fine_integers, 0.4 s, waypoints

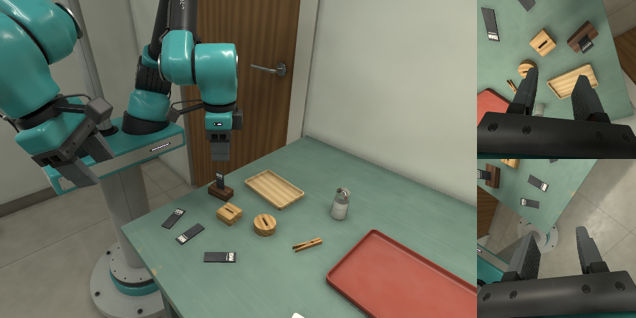R 590 -204 1058, 14 34 -93, 66 -74 -17, 50. L 594 63 985, 0 1 -100, -71 71 0, 47. Camera 1034 -293 1313, -62 58 -53, 68 73 0
58997,-20429,105813,-26724,-9754,-3617,4975,59443,6293,98538,-12041,28975,79,4657

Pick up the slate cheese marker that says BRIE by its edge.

62221,-20817,104717,-22820,-14017,-5212,4975,59856,302,92327,-17831,25795,72,4657
